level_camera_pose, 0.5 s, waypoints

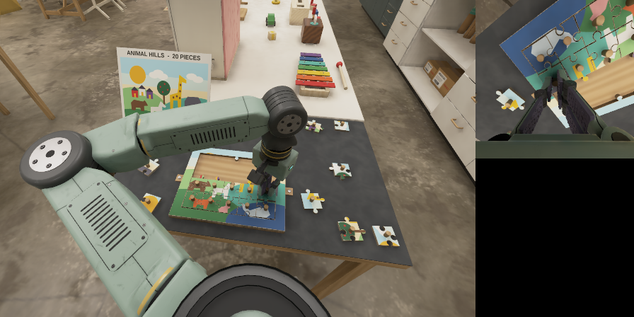R 80 488 321, 0 100 1, -78 0 63, 8. Base. Camera 529, 0 75 66, 100 0 0
R520622330500600501422500563008 B500500500

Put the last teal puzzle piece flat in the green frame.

R520624330500600500422500562000
